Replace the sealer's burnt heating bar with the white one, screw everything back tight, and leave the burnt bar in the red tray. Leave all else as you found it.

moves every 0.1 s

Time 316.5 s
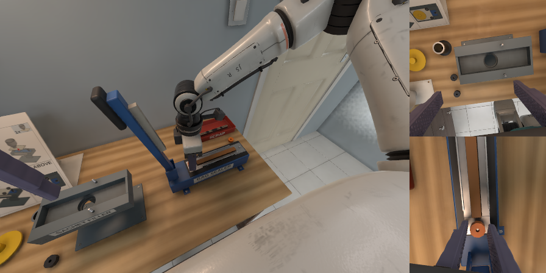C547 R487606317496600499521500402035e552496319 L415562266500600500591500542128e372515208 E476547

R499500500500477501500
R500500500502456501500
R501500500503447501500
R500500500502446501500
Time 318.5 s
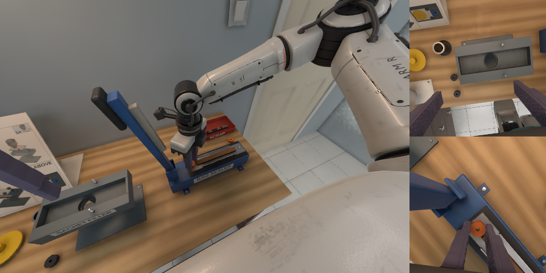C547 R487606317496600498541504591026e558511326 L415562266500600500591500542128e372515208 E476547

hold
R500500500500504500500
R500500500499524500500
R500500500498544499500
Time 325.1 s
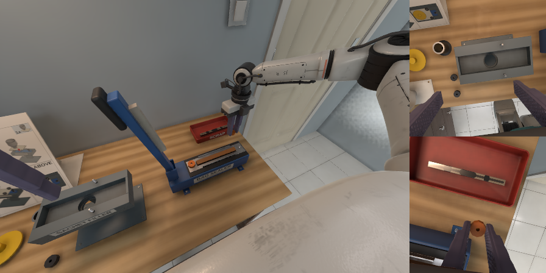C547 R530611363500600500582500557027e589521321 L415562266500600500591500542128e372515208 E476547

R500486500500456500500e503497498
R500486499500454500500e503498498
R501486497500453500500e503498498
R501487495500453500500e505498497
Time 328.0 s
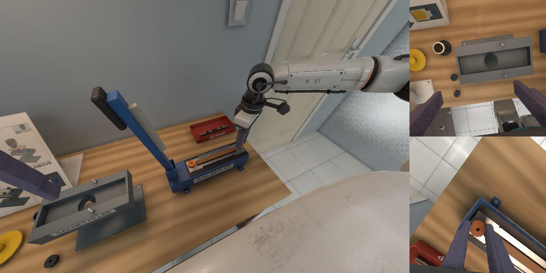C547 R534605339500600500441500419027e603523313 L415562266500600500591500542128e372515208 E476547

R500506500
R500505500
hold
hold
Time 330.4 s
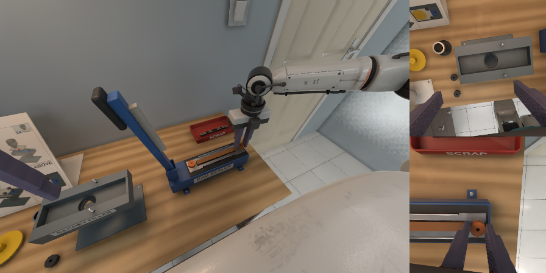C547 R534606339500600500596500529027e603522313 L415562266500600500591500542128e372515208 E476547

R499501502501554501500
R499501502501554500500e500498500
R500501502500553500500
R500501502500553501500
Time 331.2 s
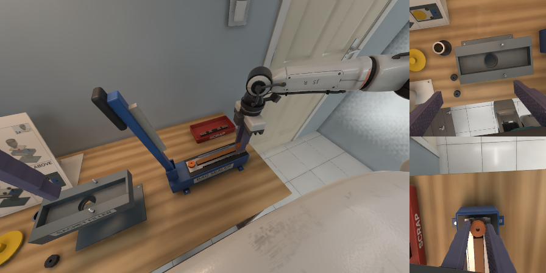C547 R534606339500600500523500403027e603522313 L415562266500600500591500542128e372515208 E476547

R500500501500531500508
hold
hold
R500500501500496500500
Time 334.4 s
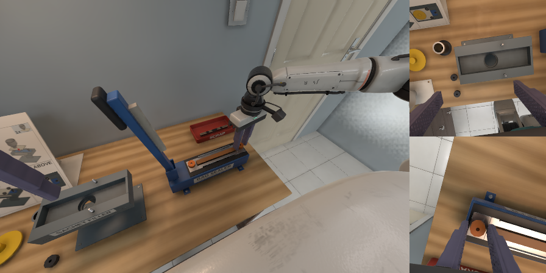C547 R534606339500600500417499444035e603523313 L415562266500600500591500542128e372515208 E476547

hold
R500500500501501500465
R500500500
R500500500500500500500
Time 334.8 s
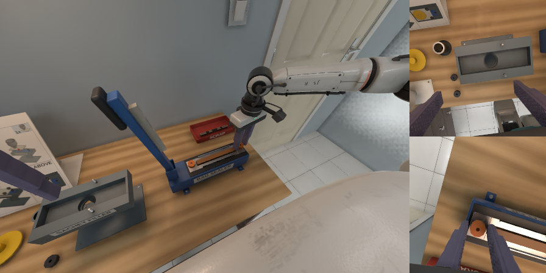C547 R534606339499600501417500444026e603523313 L415562266500600500591500542128e372515208 E476547

hold
hold
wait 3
R500500500500523500500
R500500500499546500500
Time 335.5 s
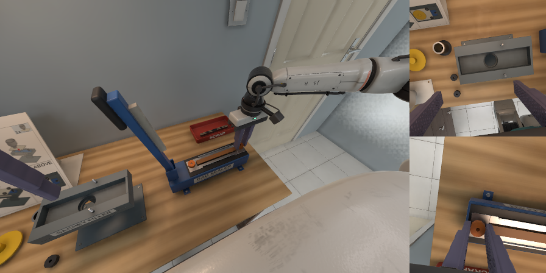C547 R534606339500600500406500465026e603523313 L415562266500600500591500542128e372515208 E476547

R500500500499553500500
R500500500500553500500e500499500
R500500500500554500500
R499500500500554500500
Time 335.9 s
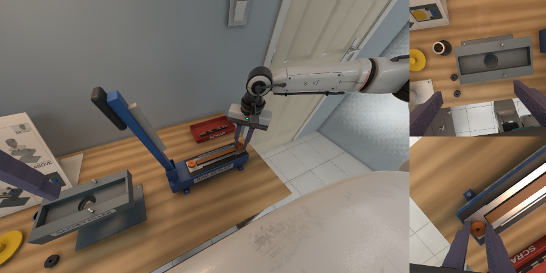C547 R534606339500600500410500544026e603524313 L415562266500600500591500542128e372515208 E476547

R499500500500554501500e499497500
R499500500500554501500
R499500500500554500500
R499500500500554501500
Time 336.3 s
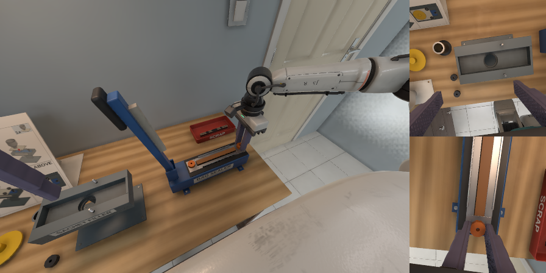C547 R534607339500600500472500596026e603523313 L415562266500600500591500542128e372515208 E476547

R499500501500554501500e499498500
R498500501500554501500
R498500501500554501500
R498500501500554501500
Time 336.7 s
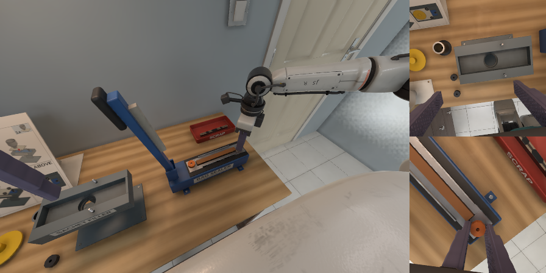C547 R534607339500600500551500586026e603523313 L415562266500600500591500542128e372515208 E476547

R499500502500554501500e501498499
R499500502500554501500
R499499502500554501500
R499499502501554501500
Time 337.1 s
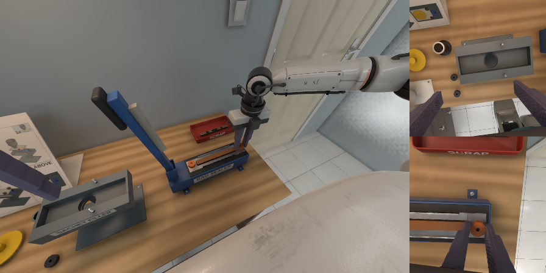C547 R534607339500600500598500521026e603523313 L415562266500600500591500542128e372515208 E476547

R499499502501554500500e499496500
R499499502500554500500
R500499502500554500500
R500499502501555500500
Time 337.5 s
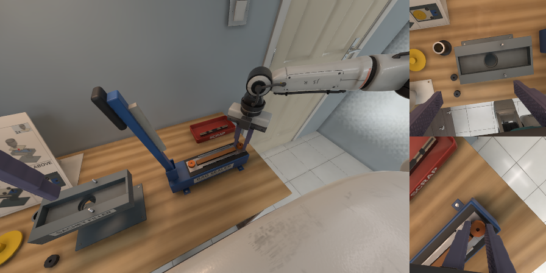C547 R534606339500600500582500443026e603522313 L415562266500600500591500542128e372515208 E476547

R500499502501555500500e499497500
R500499502500554500500
R500499502500554500500
R500499502500550500510
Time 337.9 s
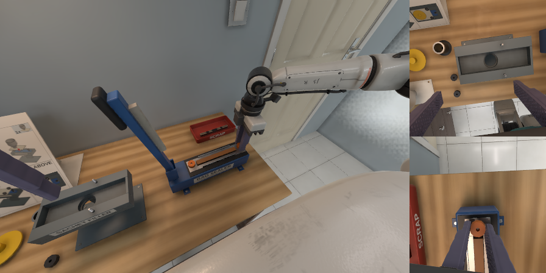C547 R534606339500600500514500401026e602522313 L415562266500600500591500542128e372515208 E476547

R501499501500531500509
R501499501500511500500
hold
hold
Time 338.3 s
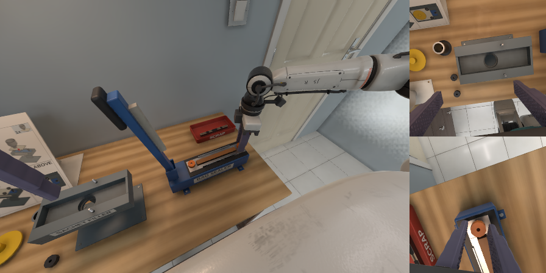C547 R534606339500600500495500400035e603522313 L415562266500600500591500542128e372515208 E476547

R500500500
R500500500500496500500
R500500500500477500500e500499500
R500500500500456500500
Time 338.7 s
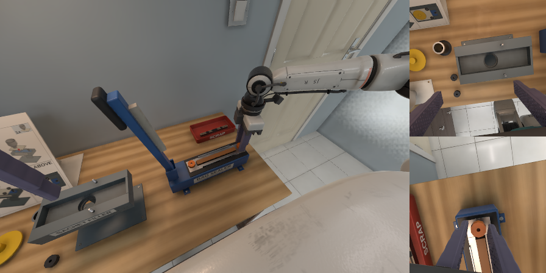C547 R534606339500600500520500402035e603522313 L415562266500600500591500542128e372515208 E476547

R500500500500448500500
R500501500501447500500e499498500
R500500500501446500500
R500499500500446500500
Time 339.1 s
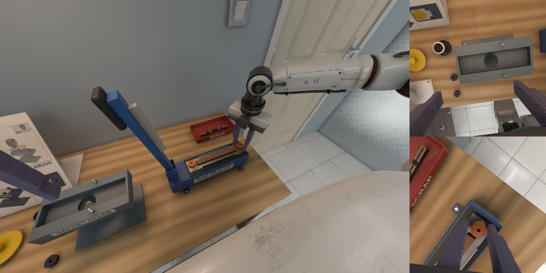C547 R534606339500600500579501439035e603522313 L415562266500600500591500542128e372515208 E476547

R501500500500446500500
R500501500500446500500
R500500500500446500500e498499501
R500500500501446500500
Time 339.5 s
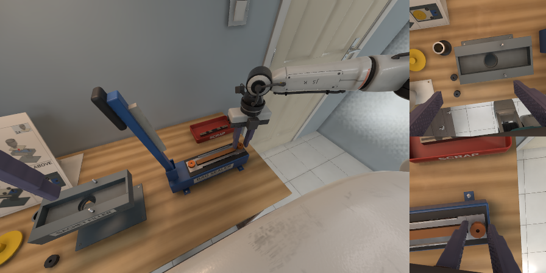C547 R534606339500600500596500527035e603522313 L415562266500600500591500542128e372515208 E476547

R500500500501446500500
R500500499500446500500
R500500500500446500500e500500500
R500500500500446500500
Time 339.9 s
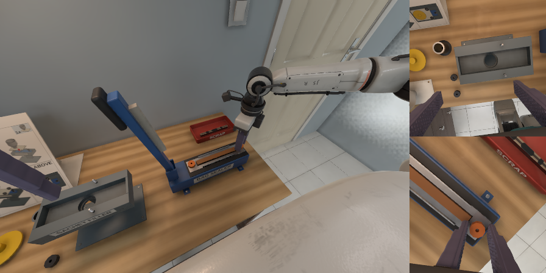C547 R534607339500600500546500589035e603523313 L415562266500600500591500542128e372515208 E476547

R500500500500446500500
R500500500500446500500e500500500
R500500500500446500500
R500500500500446500500
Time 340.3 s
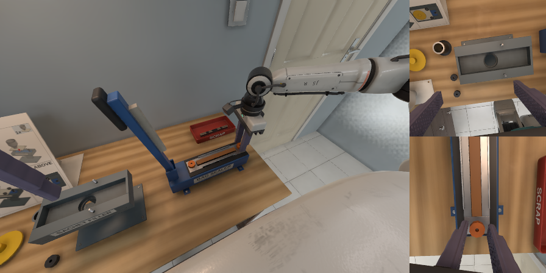C547 R534607339500600500465500594035e603524313 L415562266500600500591500542128e372515208 E476547

R500500500500447500500e500500500
R500500500500447500500
R500500500500446500500
R500500500500446500500e500499500
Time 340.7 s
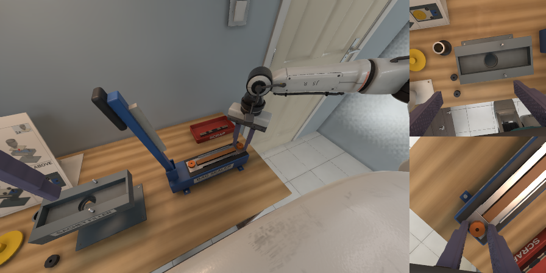C547 R534607339500600500408500539035e603524313 L415562266500600500591500542128e372515208 E476547

R500500500501446500500
R500500500501446500500
R500500500500446500500
R500500500500450499500e498498501
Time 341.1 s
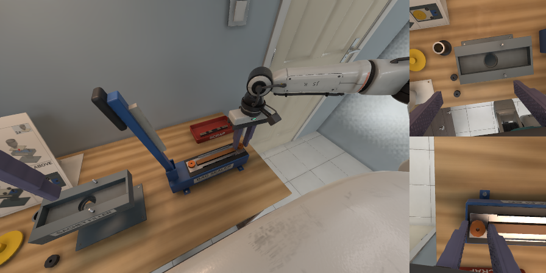C547 R534607339499600500409499459035e603525313 L415562266500600500591500542128e372515208 E476547

R500500500500469499500
R500500500500489500500
hold
R500500500500500500465
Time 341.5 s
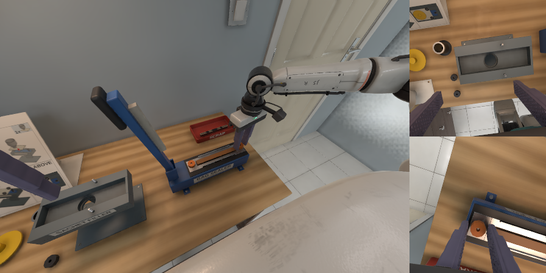C547 R534606339500600500418500443035e603524313 L415562266500600500591500542128e372515208 E476547

hold
hold
hold
hold
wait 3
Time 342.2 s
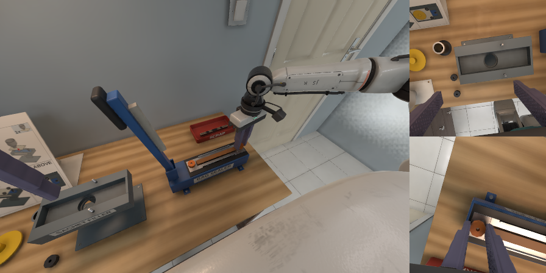C547 R534606339500600500418500443027e603524313 L415562266500600500591500542128e372515208 E476547

R500500500500523500500
R500500500500546500500
R500500500500554500500e500498500
R500500500500554500500
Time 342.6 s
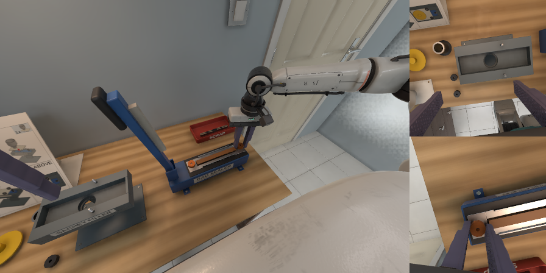C547 R534606339500600500400500495027e603524313 L415562266500600500591500542128e372515208 E476547

R500500500500554500500
R499500500500554500500e500498500
R499500500500554500500
R499500500500554500500
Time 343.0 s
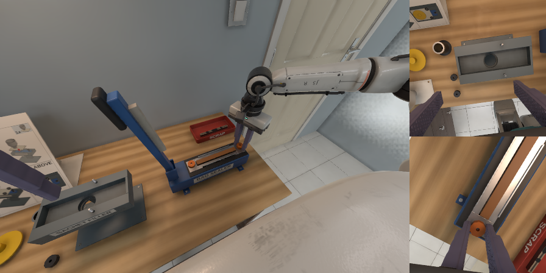C547 R534606339500600500436500577027e603523313 L415562266500600500591500542128e372515208 E476547

R499500500500554501500
R499500501500554501500e499498500
R499500501500554500500
R499500501500554500500
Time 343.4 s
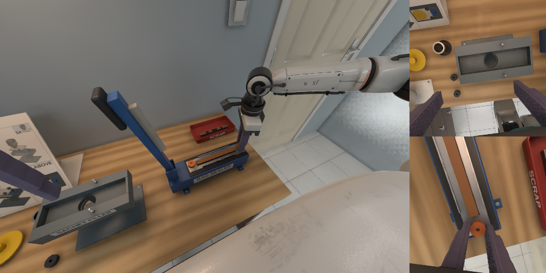C547 R534607339500600500513500599027e603523313 L415562266500600500591500542128e372515208 E476547

R499500501500554501500
R499499501500554501500e499498500
R499499501500554501500
R499499502500554501500
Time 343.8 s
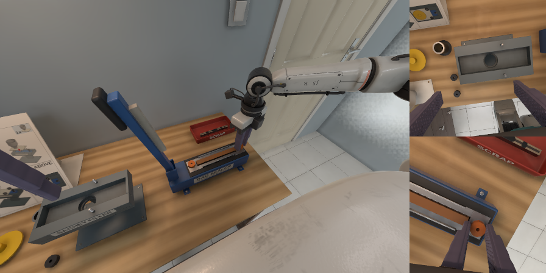C547 R534607339500600500581500558027e603523313 L415562266500600500591500542128e372515208 E476547

R499499502500554500500e500499500
R499499502500554500500
R499499502501554500500e499496500
R499499502501554500500
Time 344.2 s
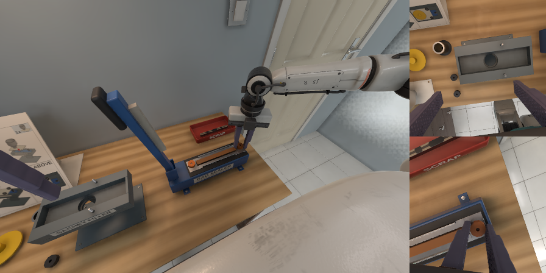C547 R534606339500600500598500480027e602522313 L415562266500600500591500542128e372515208 E476547

R500499502501554500500
R500499502501554500500
R500499502500554500500e499496500
R500499502500554500500
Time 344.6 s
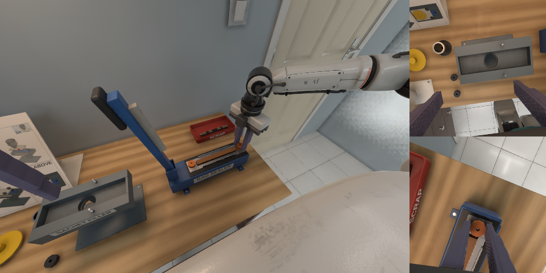C547 R534607339500600500552500415027e602522313 L415562266500600500591500542128e372515208 E476547

R500499502501554500500
R500499502500551500510
R500499501500531500508
R500499501501511500500
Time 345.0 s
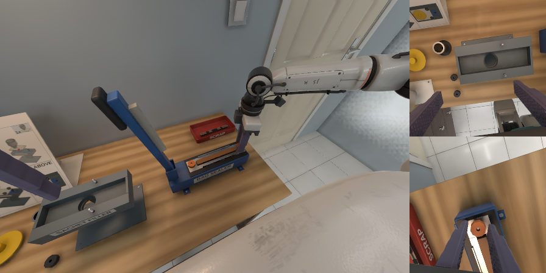C547 R534606339499600500496500400037e603522313 L415562266500600500591500542128e372515208 E476547

hold
R501500500500496500500
R501500500500476500500
R500500500500457499500e498497501
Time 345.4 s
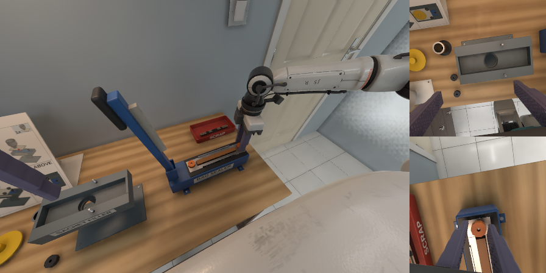C547 R534606339499600500520501402035e603522313 L415562266500600500591500542128e372515208 E476547

R500500500500448499500
R500500500500446500500
R500501499500446500500
R500500500500446500500e500499500
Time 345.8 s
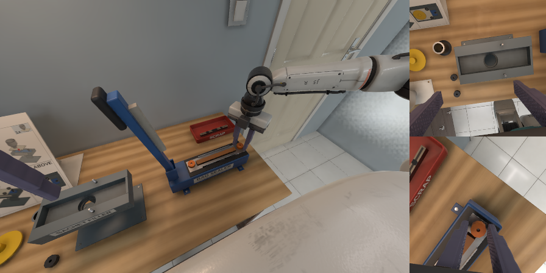C547 R534606339500600500585500448035e603522313 L415562266500600500591500542128e372515208 E476547

R500500500500446500500
R500500500500446500500
R500500500500446500500
R500500500500446500500e500499500
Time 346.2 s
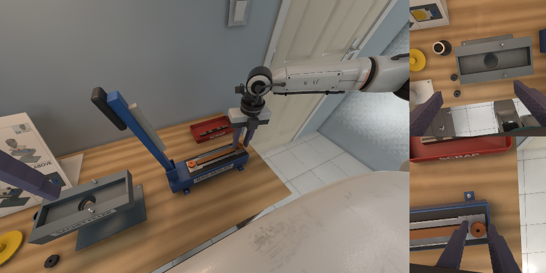C547 R534606339500600500596500527035e603523313 L415562266500600500591500542128e372515208 E476547

R500500500500446500500
R500500500501446500500
R501500500500447500500
R500500500500447500500e500500500
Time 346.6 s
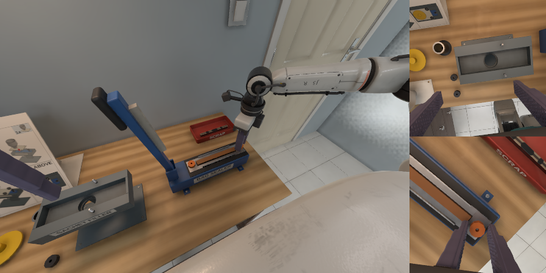C547 R534606339500600500555500584035e603523313 L415562266500600500591500542128e372515208 E476547

R499500500500446500500
R500500500500446500500
R501500500500446500500e501499499
R500500500500446500500
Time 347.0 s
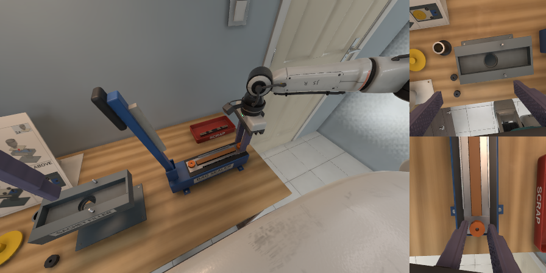C547 R534606339500600500466500594035e603523313 L415562266500600500591500542128e372515208 E476547

R499500500500446500500
R500500500500446500500
R500500500500446500500e500499500
R500500500500446500500
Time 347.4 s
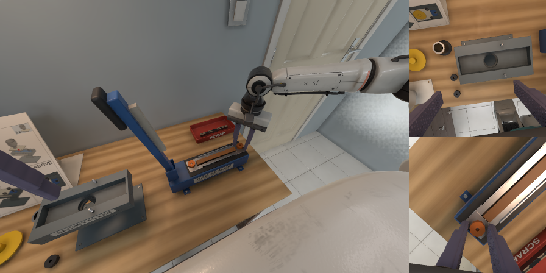C547 R534606339500600500408500539035e603524313 L415562266500600500591500542128e372515208 E476547

R500500500500446500500
R500500500500446500500e500500500
R500500500500446500500
R500500500501450500500
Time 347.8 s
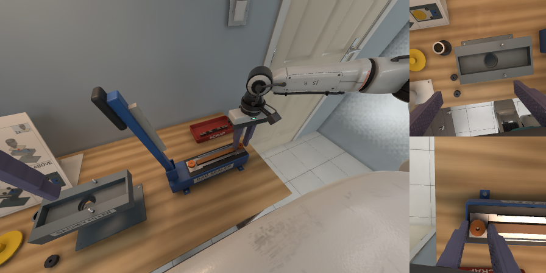C547 R534606339499600500409499459035e603524313 L415562266500600500591500542128e372515208 E476547

R500500500501469500500
hold
hold
R500500500500500500465
hold
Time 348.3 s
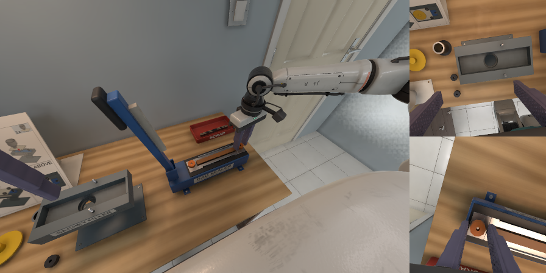C547 R534606339499600500418500443035e603524313 L415562266500600500591500542128e372515208 E476547

hold
hold
hold
hold
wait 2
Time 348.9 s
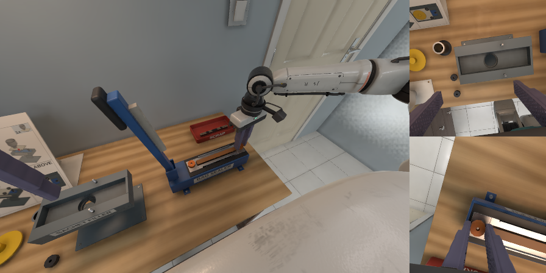C547 R534606339499600500418500443026e603524313 L415562266500600500591500542128e372515208 E476547

R500500500500523500500e497495501
R500500500500546500500
R500500500499553500500
R500500500499554500500
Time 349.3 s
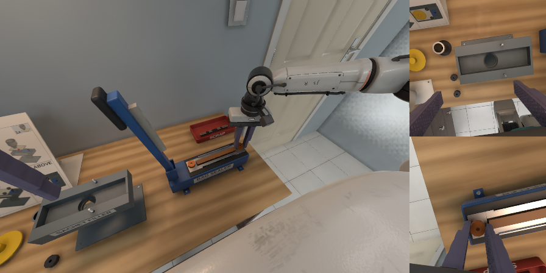C547 R534606339500600500400500505026e603523313 L415562266500600500591500542128e372515208 E476547

R500500500500554500500
R499500500500554500500e500497500
R499500500500554500500
R499500500500554500500
